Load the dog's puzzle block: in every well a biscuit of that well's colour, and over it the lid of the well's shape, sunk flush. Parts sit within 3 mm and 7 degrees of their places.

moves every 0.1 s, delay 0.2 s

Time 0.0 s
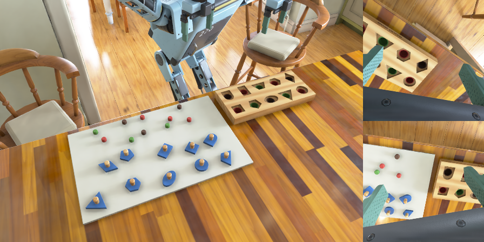C548 R514638480500600500572500570110e441599502 L592652519500600501572500569110e628611586

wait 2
R499500499500501500500
R498499498500503500500
R496499497499506500500
R495499496499508499500
R493499494499510499500
R491498493499513499500
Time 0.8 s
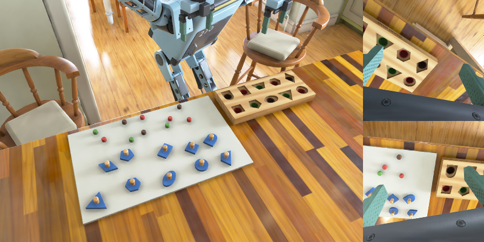C548 R512638479500600500577500564110e440600503 L592652519500600501572500569110e628611586

R490498492498515499500
R489498491498517499500e491506502
R487499490499519498500
R485499489499521498500
R483498489498523498500e489506505
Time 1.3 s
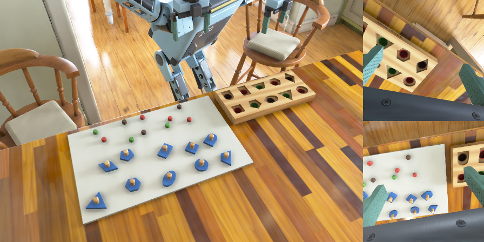C548 R506637474502600497592499538110e436602505 L592652520500600501572500569110e628611586

R482498488498524498500e489508504
R481500488499526497500e488509505
R480501487499528497500e488509505
R478501487499529497500e488510505
R477501487499531496500e487511505
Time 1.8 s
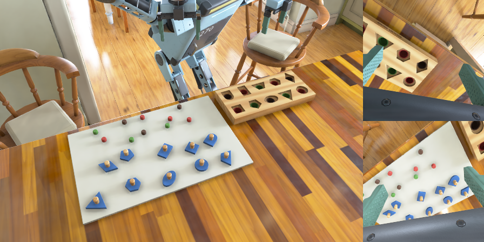C548 R496637468504600492599495491110e429607507 L592652519500600501572500569110e628611586

R476502488500532496500e487512505
R475504488500533496500e487513505
R475506487501534496500e488514504
R475506488501535495500e488515504
R475508488501535495500e488516504
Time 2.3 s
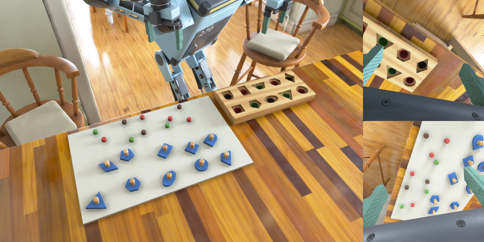C548 R483638461506599489575488435110e422614510 L592652519500600501572500569110e628611586

R474509489502536495500e488516503
R475510489503536495500e489516502
R476512490503536495500e490517502
R476514490503537495500e491518501
R477514490503537495500e492518500
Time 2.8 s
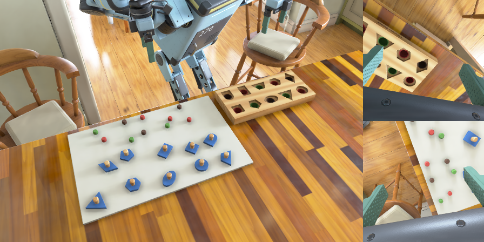C548 R471643455508599488523486404110e417621511 L592652519500600501572500569110e628610586

R478515491504536496500e493518499
R480516492504536496500e494518498
R482517492504536496500e494518498
R483518492505535496500e495517498
R484518492505535497500e497516496
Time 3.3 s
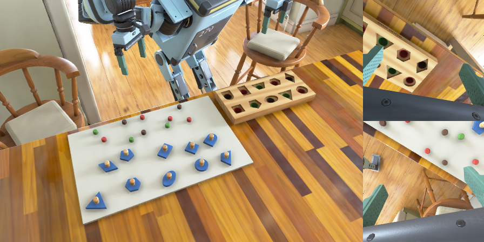C548 R458652450508599489448495415110e412633511 L592652519500600501572500569110e628611586

R486518492505534498500e497518496
R488517493504533498500e497517497
R489517493504532498500e498517496
R490517493505531498500e499516495
R492517494505530499500e500515494
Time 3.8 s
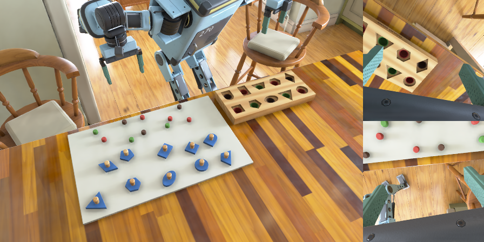C548 R450662445508599492407504462110e410643509 L592652519500600501572500569110e628611586

R493517494504529499500e500514495
R494515494503528500500e500513496
R495514494503526500500e501511495
R496514494504525500500e502510494
R497513495503524500500e502511494
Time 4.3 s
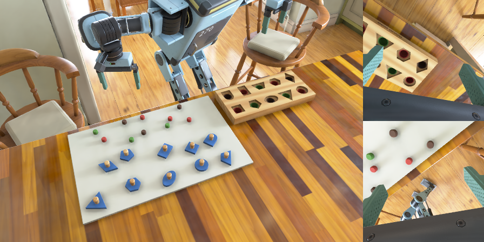C548 R446670442506600495402506516110e410650506 L592652520500600501572500569110e628611586

R498511495502522501500e502511494
R498510496502520501500e502508495
R498510496503519501500e502506496
R498509496502517501500e502507496
R499507496501515501500e502507496
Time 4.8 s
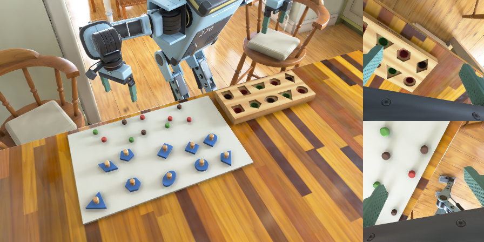C548 R445677439503600498417504555110e411655503 L592652519500600501572500569110e628611586

R500506497501514501500e502505496
R500506497502513501500e502504496
R500505498501511501500e502504496
R500504498500509501500e501503498
R500503498500507501500e501502498
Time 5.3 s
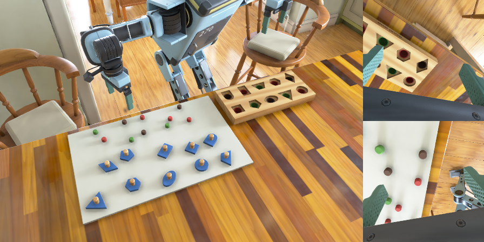C548 R444680438501600500434501575110e412658501 L592652519500600501572500569110e628610586

R500502499501505501500
R500502499501503500500
R500501499500502500500
R500500500
hold
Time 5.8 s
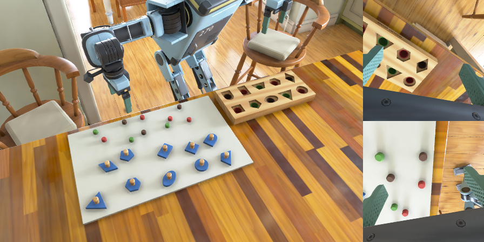C548 R444681437500600500441500580110e413658501 L592652519500600501572500569110e628610586

hold
R500502500500496500460 L509500506
R500505500500492500460 L520500513
R500507500500488500460e498495504 L532501521
R500509501500484500460e497492506 L540501527
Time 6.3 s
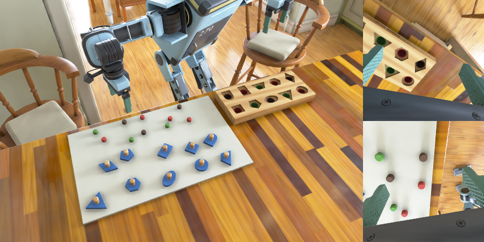C548 R444682437500600500436500577091e413658501 L596652522500600501572500569110e632611589

R500510501500483500460e497491506 L544500530
R501510500499483500470e497491506 L545500530
R500511500500483500500e497492506 L545501529
R500511500500483500500e498491505 L545501529
R500511499500483500500e498489506 L545500530
